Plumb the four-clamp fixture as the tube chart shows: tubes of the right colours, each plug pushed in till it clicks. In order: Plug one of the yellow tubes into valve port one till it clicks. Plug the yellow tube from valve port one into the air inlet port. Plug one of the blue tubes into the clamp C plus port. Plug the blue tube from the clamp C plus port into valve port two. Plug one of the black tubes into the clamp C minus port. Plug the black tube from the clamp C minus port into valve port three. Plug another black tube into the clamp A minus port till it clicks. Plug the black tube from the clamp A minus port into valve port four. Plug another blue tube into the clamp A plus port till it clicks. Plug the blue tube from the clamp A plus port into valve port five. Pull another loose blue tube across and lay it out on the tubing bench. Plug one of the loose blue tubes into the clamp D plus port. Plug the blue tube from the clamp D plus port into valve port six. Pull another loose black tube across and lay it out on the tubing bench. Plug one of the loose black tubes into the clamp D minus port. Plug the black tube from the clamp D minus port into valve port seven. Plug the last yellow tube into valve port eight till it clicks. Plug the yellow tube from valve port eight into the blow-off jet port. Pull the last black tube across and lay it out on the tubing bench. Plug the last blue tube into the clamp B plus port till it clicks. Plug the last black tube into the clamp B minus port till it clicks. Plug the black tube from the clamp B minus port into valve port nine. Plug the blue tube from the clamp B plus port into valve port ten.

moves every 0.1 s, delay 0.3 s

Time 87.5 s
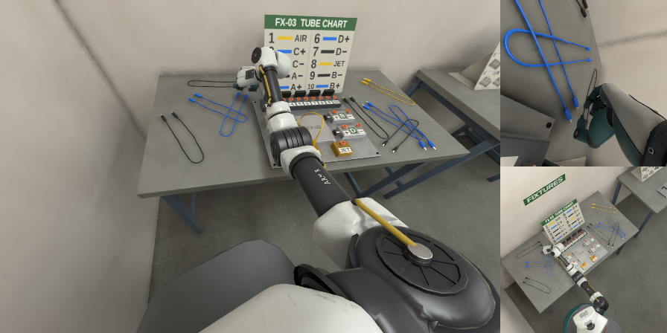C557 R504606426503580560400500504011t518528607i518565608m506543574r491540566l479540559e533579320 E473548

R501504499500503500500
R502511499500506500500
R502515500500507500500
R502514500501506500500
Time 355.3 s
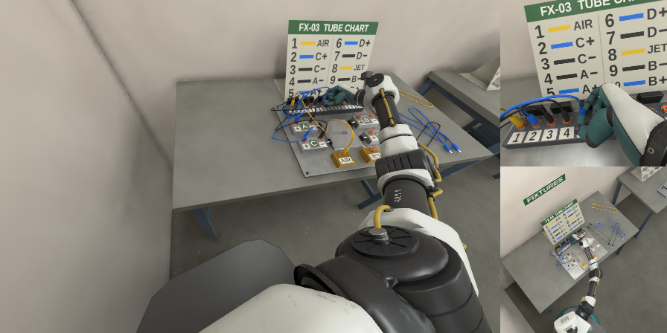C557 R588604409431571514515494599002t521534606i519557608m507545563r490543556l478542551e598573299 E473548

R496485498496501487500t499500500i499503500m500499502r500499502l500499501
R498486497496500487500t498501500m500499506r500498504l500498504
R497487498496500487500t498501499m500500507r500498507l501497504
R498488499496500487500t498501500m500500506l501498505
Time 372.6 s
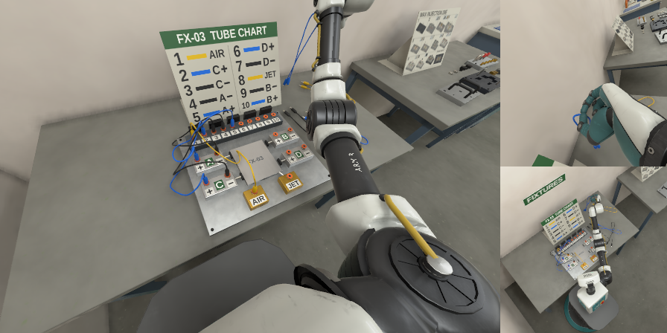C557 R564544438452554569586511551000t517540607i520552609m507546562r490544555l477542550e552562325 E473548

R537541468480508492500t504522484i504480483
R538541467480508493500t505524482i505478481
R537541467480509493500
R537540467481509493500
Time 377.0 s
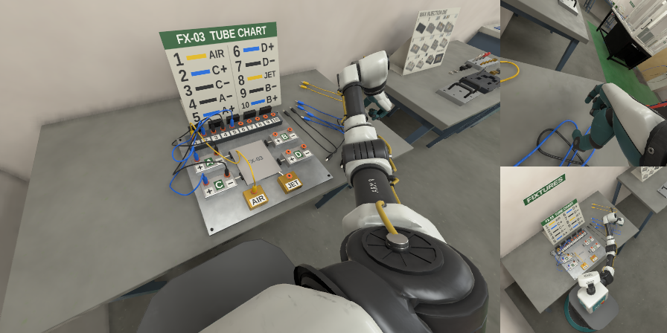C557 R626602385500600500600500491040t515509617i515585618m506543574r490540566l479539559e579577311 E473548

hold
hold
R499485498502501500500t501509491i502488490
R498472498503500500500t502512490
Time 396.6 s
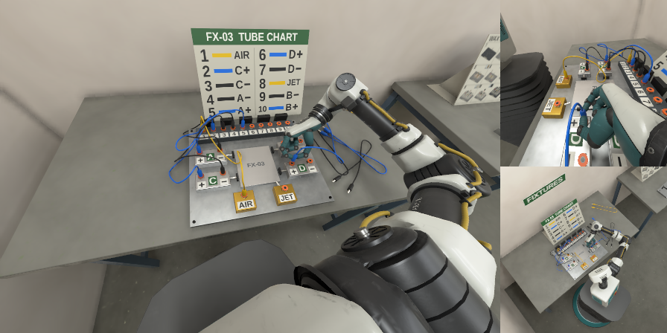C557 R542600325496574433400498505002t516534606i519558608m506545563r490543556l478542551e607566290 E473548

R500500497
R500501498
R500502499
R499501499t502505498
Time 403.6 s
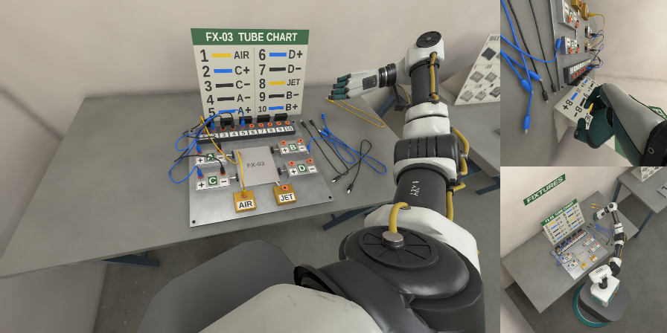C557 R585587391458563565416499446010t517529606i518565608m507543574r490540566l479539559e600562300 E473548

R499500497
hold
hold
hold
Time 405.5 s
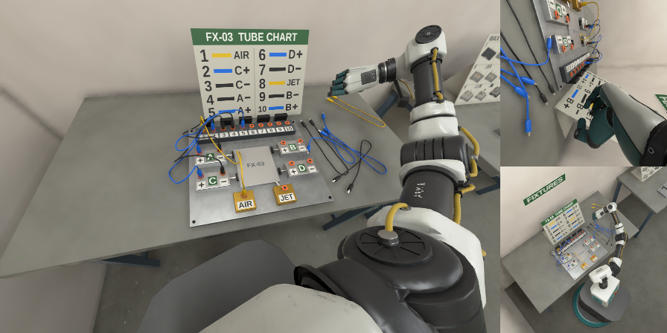C557 R583581390471576558409496459010t517529606i518565608m507543574r490540566l479539559e602560299 E473548

R481497493481525497500
R479498492482526497500
R477499492484527498500
R477499492486527499500
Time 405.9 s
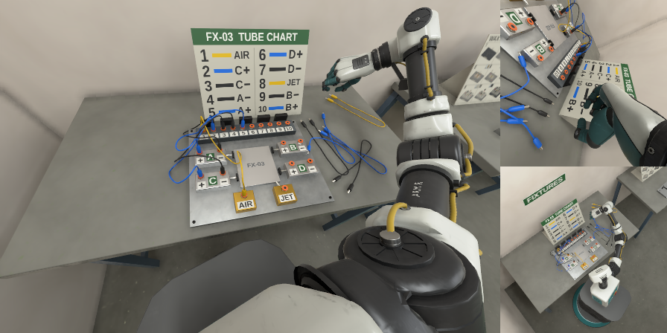C557 R577578387494593536400495496010t517529606i518565608m507543574r490540566l479539559e600562300 E473548

R478502492488526501500
R479506492490524502500
R483510494492520502500
R487512495495515502500
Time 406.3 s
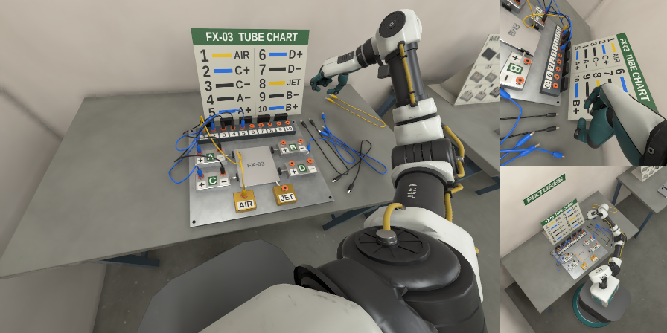C557 R568579384505599515406500534010t517529606i518565608m507543574r490540566l479539559e600565300 E473548

R493508497497508502500
R497502498499503501500
hold
hold
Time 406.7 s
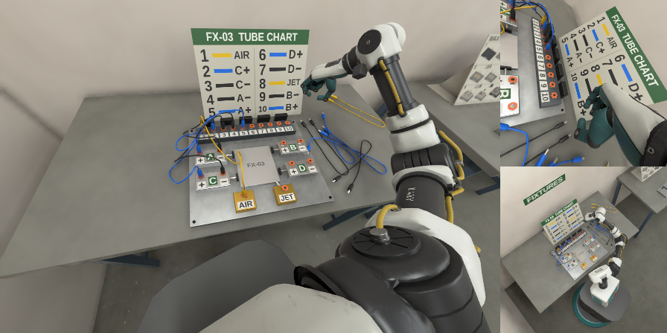C557 R563584382505600506415501553010t517529606i518565608m507543574r490540566l479539559e602566297 E473548

R500498498
hold
hold
B501503495
B505513482
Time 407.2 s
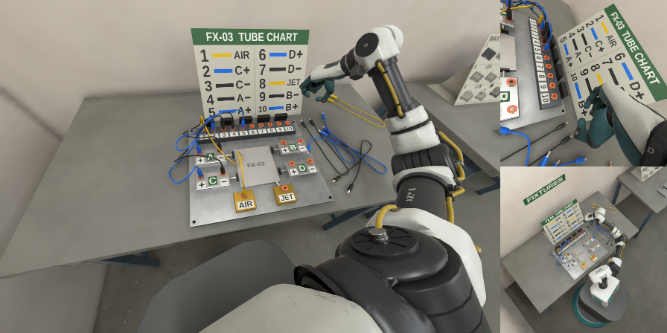C557 R563584382504600506416501554010t517529606i518565608m507543574r490540566l479539559e602566297 E473548

B510525465
B514535451
B517541442
B518542440
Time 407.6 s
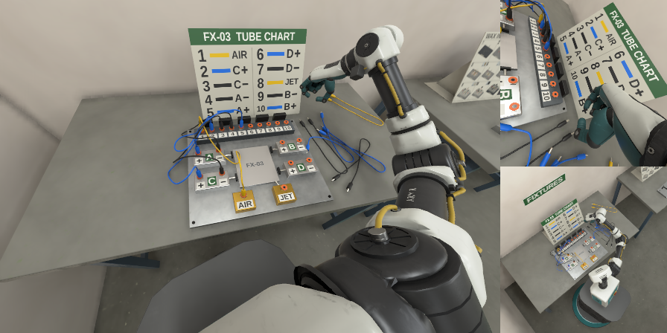C557 R562584381504600505416501554010t517529606i518565608m507543574r490540566l479539559e600566297 E473548

B516538446
B512529459
B506516477
hold
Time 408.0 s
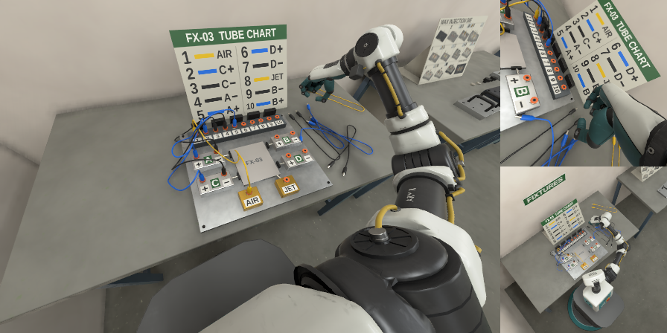C557 R562583382505600506415501553010t517529606i518565608m507543574r490540566l479539559e602566298 E473548

hold
hold
hold
hold
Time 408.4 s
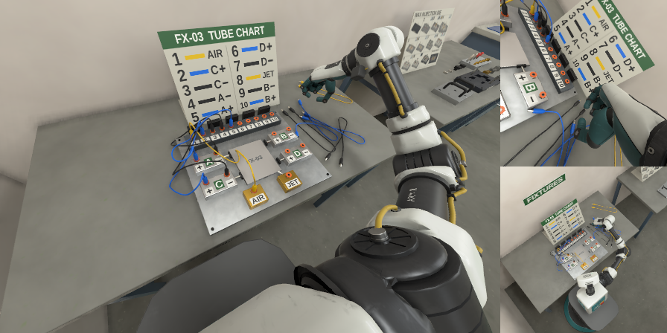C557 R564584382504600506416501554010t517529606i518565608m507543574r490540566l479539559e603566297 E473548

hold
hold
hold
R496508498499505501500
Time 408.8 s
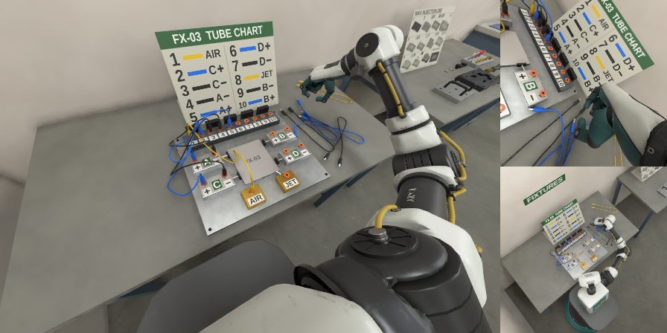C557 R563584382504600506416501554010t517529606i518565608m507543574r490540566l479539559e602566297 E473548

R491518497498509502500
R488528496497513503500
R488532497497514504500
R491530498498510503500
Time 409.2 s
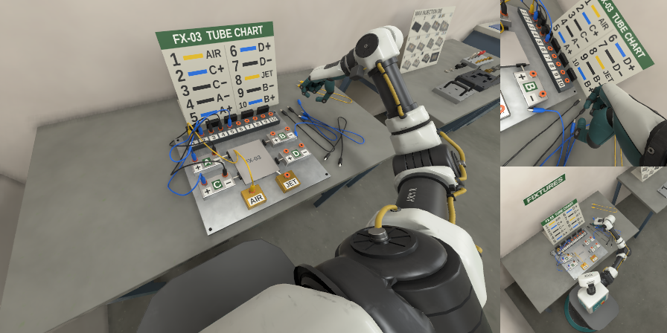C557 R562585382504600505417501555010t517529606i518565608m507543574r490540566l479539559e602566297 E473548

R496523500
R499513500
R499505499
R499501498
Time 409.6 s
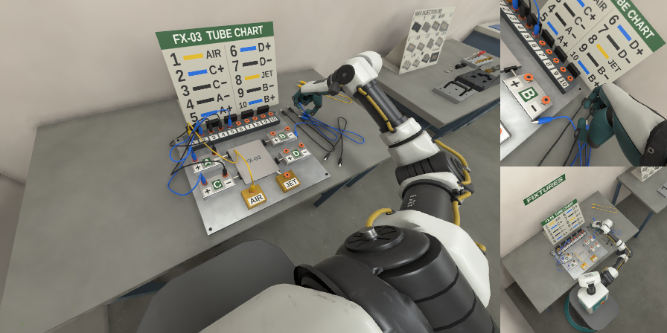C557 R558598381500600500427500569010t517529606i518565608m507543574r490540566l479539559e604569293 E473548

hold
R500498499
hold
hold
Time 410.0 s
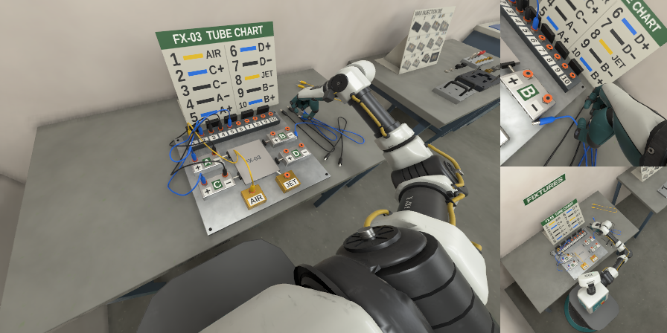C557 R557602381500600500428500569010t517529606i518565608m507543574r490540566l479539559e604571292 E473548

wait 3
R500498499
hold
hold
R500505499500501500500
R501511499500502500500
R500515499500502500500
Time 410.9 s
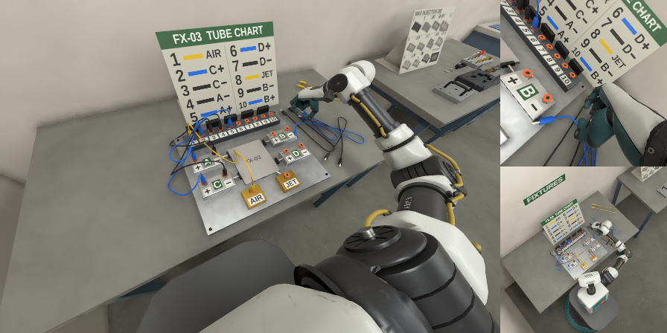C557 R558602381500600500428500569010t517529606i518565608m507543574r490540566l479539559e604571292 E473548

R500514499500502500500
R499515499500502500500
R499514499500502500500
R499512498
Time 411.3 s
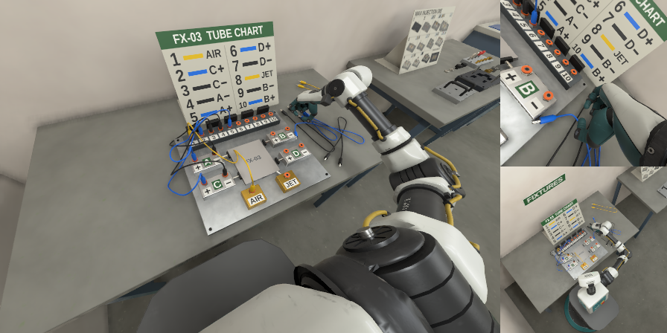C557 R558607381500600500429500571010t517529606i518565608m507543574r490540566l479539559e603574291 E473548

R500510498
R500506498
R500503499t500505500i500495500
R499501499
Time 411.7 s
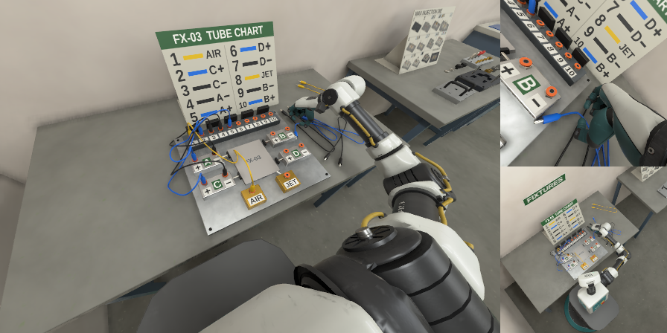C557 R558613381500600500431500572010t517529606i518565608m507543574r490540566l479539559e603577290 E473548

R499500499i501495500
Ri501495500
Rt500501500i501495500
Rt500501500i500495500
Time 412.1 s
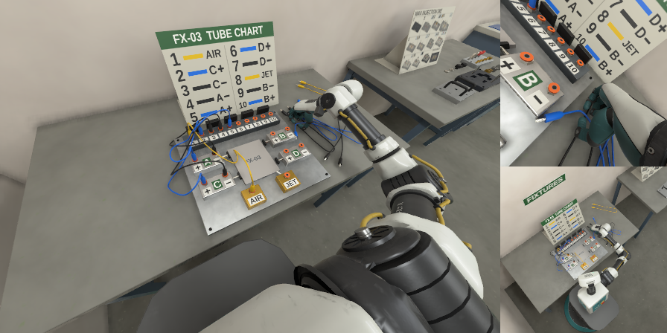C557 R558615381500600500431500572004t517533607i518561608m507543574r490540566l479539559e602578290 E473548

Rt500503500i500495500
Rt500503500i500495500
Rt500503500i501495500
Rt500504500i501495499
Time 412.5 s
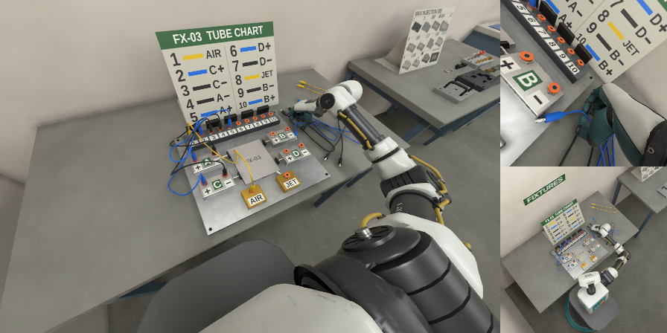C557 R558616382500600500431500572000t517534607i519556608m507543574r490540566l479539559e602578290 E473548

Rt500504499i501494498
R500497498t500506499
R500495498t500505496i501494496
R500490499t502514491i503487490m500500498r500500498l500500498
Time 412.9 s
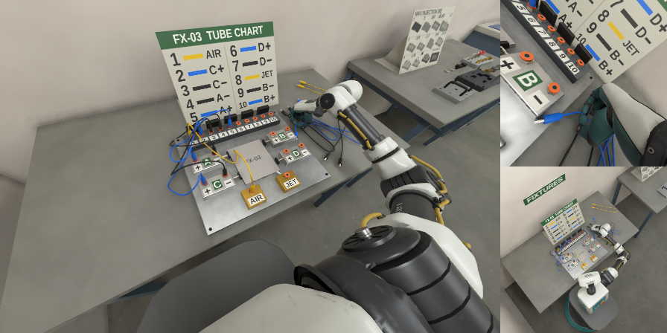C557 R558616382500600500431500572000t517536608i519552609m507543574r490540566l479539559e602578290 E473548

R499486499t503522484i505480483m500500497r500500497
R499483499t503523483i505479482m500500497l501500497
R500483498t503523484i505480483m500500497r500500497
R500488498m500500497r500500497l501501498
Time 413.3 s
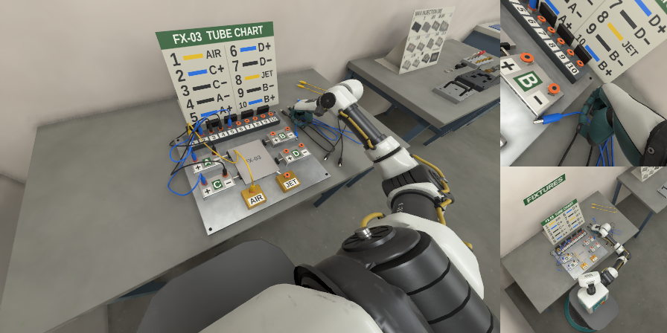C557 R558613381500600500431500572000t518538607i519551608m507543573r490541565l479539558e603576290 E473548

R500494499m500500497l500500498
Ri504481485m500500497r500500497l500500498
Rm500500497l500500498
Rm500500497r500501497l500501498
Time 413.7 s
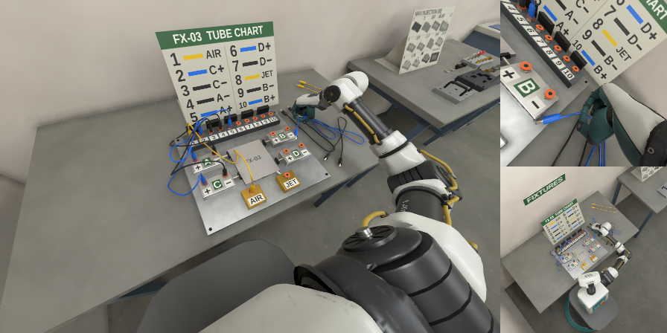C557 R558609381500600500431500572000t519541605i520549606m507543569r490540561l479540556e603574291 E473548

Rm500500497l500501498
Rm500501498l500501498
R500497498t503521485r499501498
R500494499m500501499l500501499
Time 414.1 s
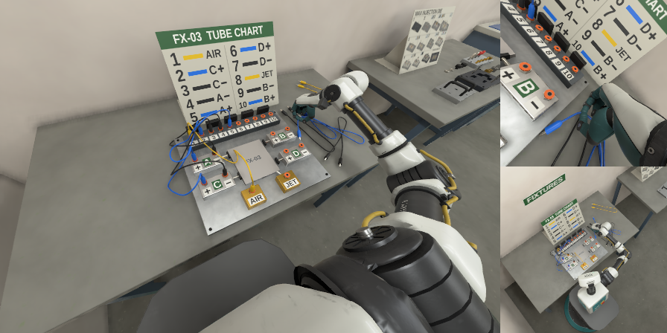C557 R558609382500600500431500572000t519541605i520549607m507543565r490541558l479540553e603574291 E473548

R500492499r499501499
R500492499r500501499
R500492499
R499492499
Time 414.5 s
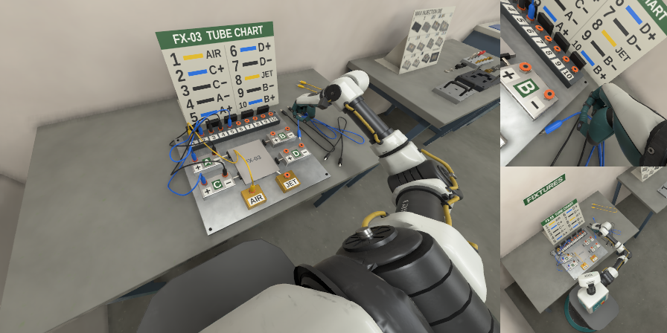C557 R558608382500600500431500572000t518541606i520549607m507544563r490542556l478541551e603574291 E473548

R500492499r500501500
R500492499i505480484
R500492499
R500492499
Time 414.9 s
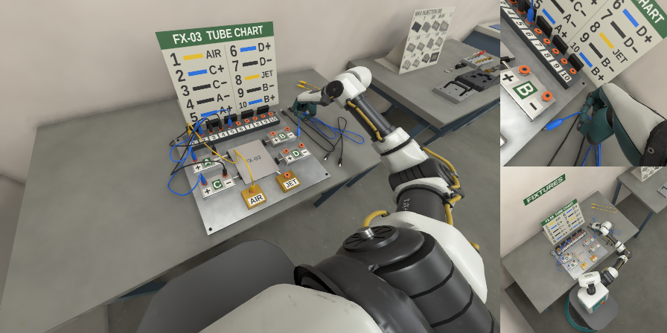C557 R558605382500600500431500572000t518541606i520549607m507545563r490543556l478542551e604572292 E473548

R500492499
R501491499500501500500
R501492500500502500500
R501492500500502500500
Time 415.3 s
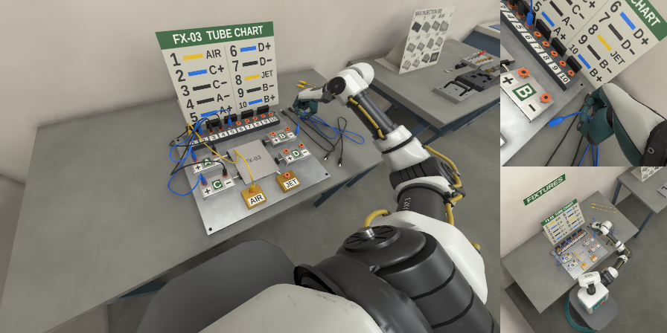C557 R558603382500600500431500572000t518541606i520549607m507544563r490543556l478542551e604572292 E473548

R500493500500502500500
R501492500501502500500
R501492500501502500500
R501492499500502500500
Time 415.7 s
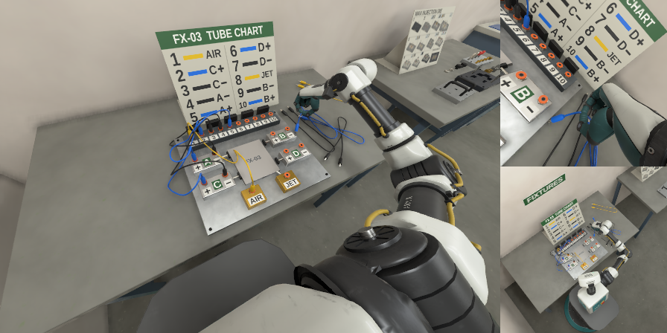C557 R559600382500600500432500574000t518541606i520549607m507544563r490543556l478542551e604571293 E473548

R500492499500502500500
R500492500500502500500
R501492500500502500500
R501492500500502500500
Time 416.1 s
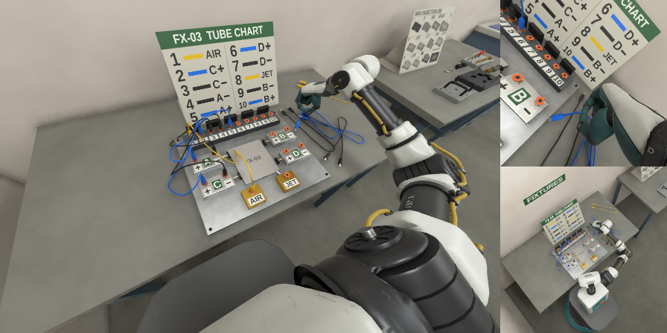C557 R559598383500600500435500576000t518541606i520549607m507544563r490543556l478542551e604569293 E473548

R501492499
R500492499500502500500
R500492500500502500500
R500492500500502500500
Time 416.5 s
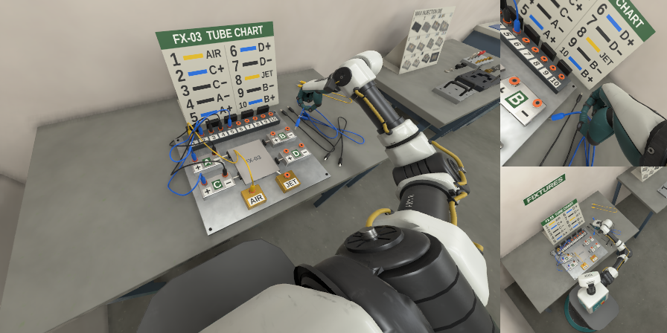C557 R560596383500600500436500577000t518540606i520549607m507544563r490543556l478542551e604569293 E473548

R501492500500502500500
R501492500500502500500
R501492500500502500500
R501493499500502500500
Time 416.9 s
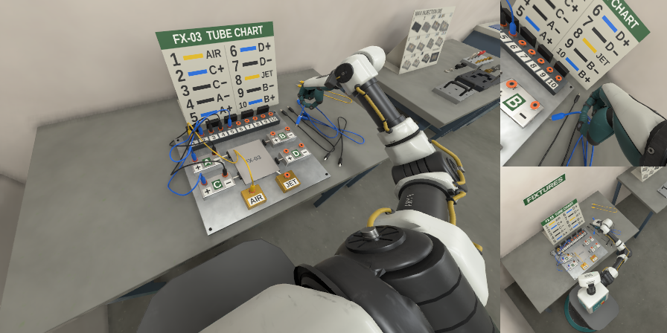C557 R560593384499600500439500579000t518540606i520549607m507544563r490543556l478542551e603569294 E473548

R502493500500503499500
R502493501501503499500
R502494502501504500500
R502493501500504500500
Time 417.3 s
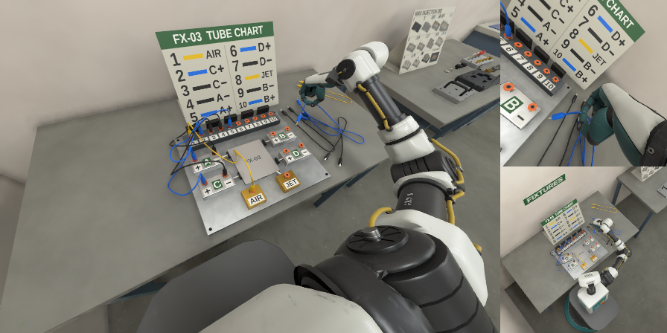C557 R561591384500600500441500581000t518540606i520549607m507544563r490543556l478542551e603569295 E473548

R503493501500504500500
R502494502500503500500
R502494502500503500500
R502494502500504500500
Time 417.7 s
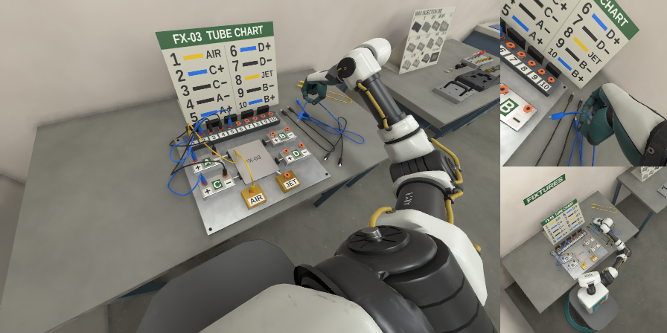C557 R562589385500600500445500584000t518540606i520549607m507544563r490543556l478542551e602569295 E473548

R503493501500504500500
R502493501500504500500
R502493501500504500500
R502494501500503500500
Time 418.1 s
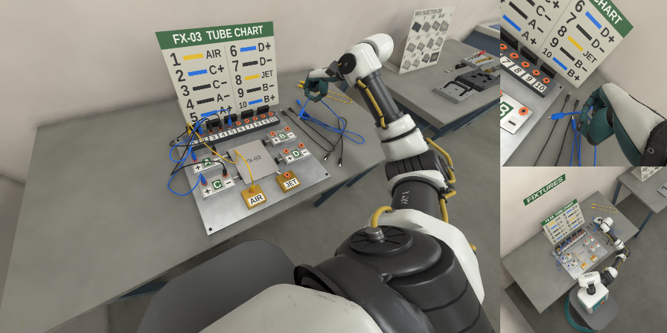C557 R563587387500600500450500587000t518540606i520549607m507544563r490543556l478542551e600571297 E473548

R503494502500503500500
R503493502501504499500
R502494501501504499500
R502494501500504500500
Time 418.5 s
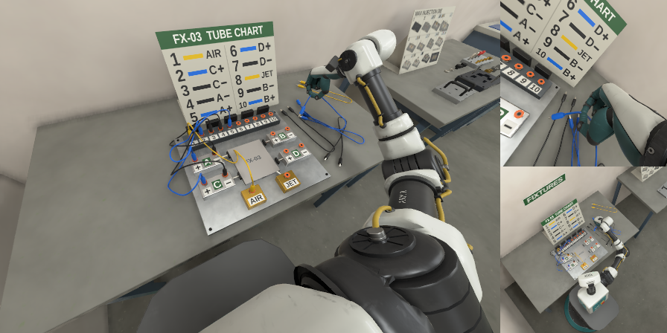C557 R564585388499600500454500589000t518540606i520549607m507544563r490543556l478542551e599571298 E473548

R503495502500504500500
R504496503500504500500
R503497503500504500500
R503497503500504500500
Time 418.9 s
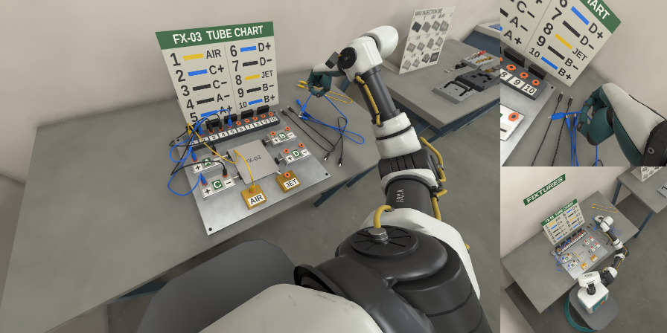C557 R565584389500600500459500591000t518540606i520549607m507544563r490543556l478542551e598572299 E473548

R504497503500505499500
R504498503500505500500
R504498503500505500500
R504497503501504500500
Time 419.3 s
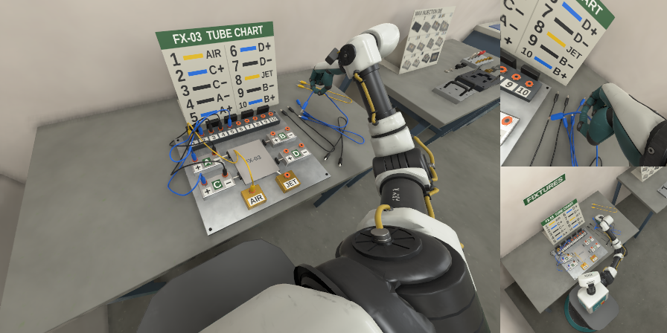C557 R567583391500600500465500594000t518540606i520549607m507544563r490543556l478542551e595574301 E473548

R503497503501504500500
R504497503500504499500
R504497502500505499500
R504497503500505500500
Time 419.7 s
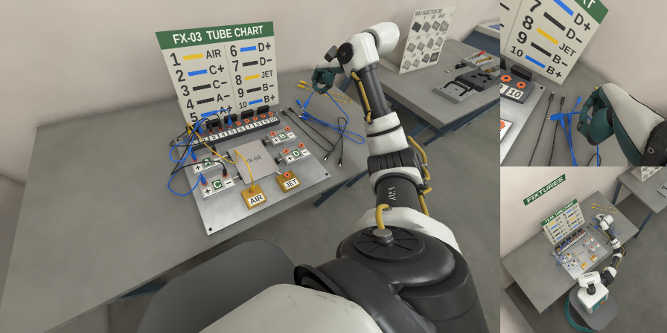C557 R569583393500600500471499596000t518540606i520549607m507544563r490543556l478542551e593575302 E473548

R503498503500504500500
R503498503500504500500
R504497503500504500500
R504497502501504500500
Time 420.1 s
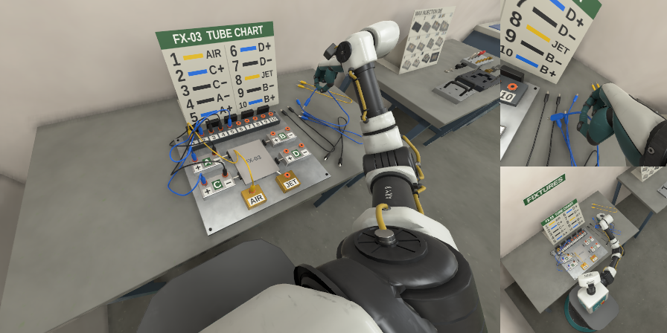C557 R571582394500600500477500597000t518540606i520549607m507544563r490543556l478542551e591576303 E473548

R504498502501504500500
R504498503500505499500
R503498503500505500500
R503498503500504500500
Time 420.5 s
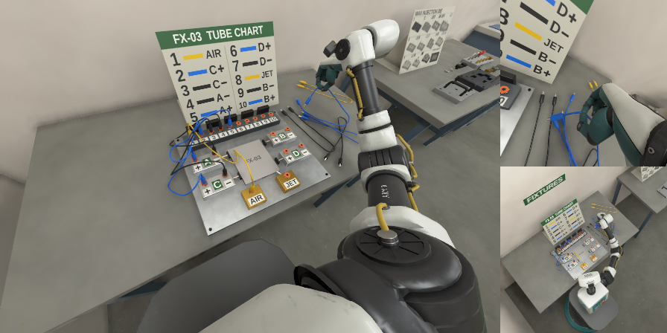C557 R572582396500600501483499599000t518540606i520549607m507544563r490543556l478542551e589577305 E473548

R504498503500504500500
R504498503500504500500
R504497503500504499500
R503498502500504499500
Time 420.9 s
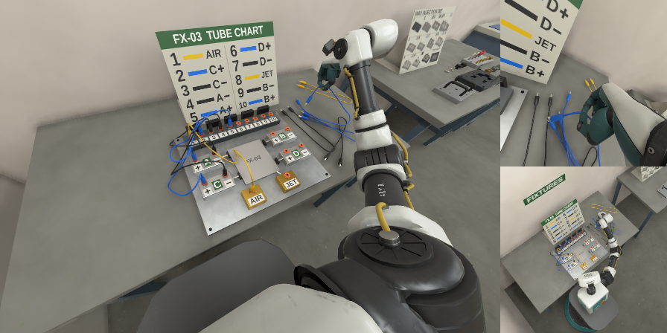C557 R574582398500600500489500599000t518540606i520549607m507544563r490543556l478542551e586577306 E473548

R503498503501504500500
R504498503501504500500
R504497503500505500500
R504498502500505500500
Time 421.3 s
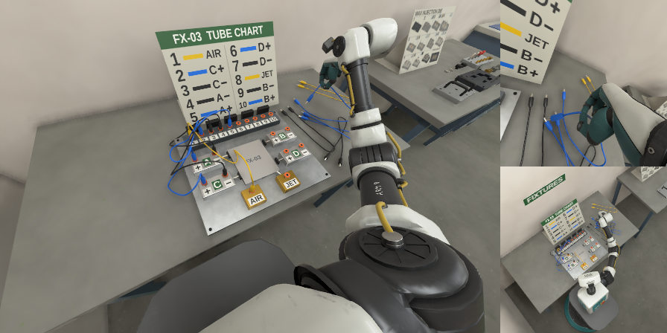C557 R576582400500600500495500600000t518540606i520549607m507544563r490543556l478542551e583578308 E473548

R503498503500504500500
R504498503500504500500
R504498503500504500500
R504498503500504499500
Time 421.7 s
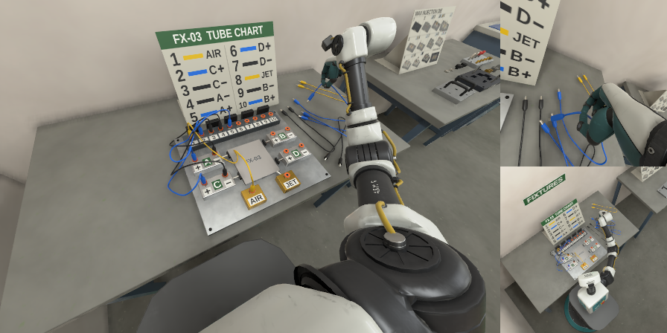C557 R577582401500600500501500600000t518540606i520549607m507544563r490543556l478542551e581578310 E473548

R503497503501504499500
R503498502501505500500
R504498502500505500500
R504498503500504500500
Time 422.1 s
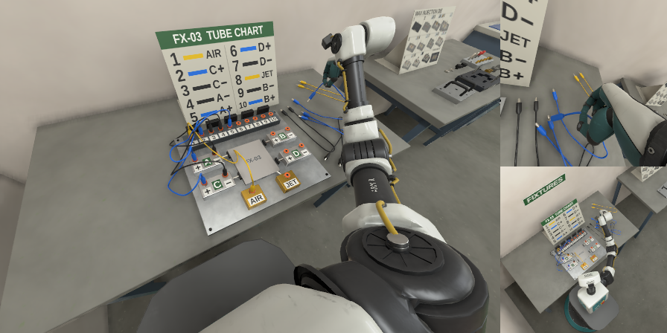C557 R579582404500600500507500600000t518540606i520549607m507544563r490543556l478542551e578577312 E473548

R503498503500504500500
R503498503500504500500
R504497503500504500500
R504497503501505499500
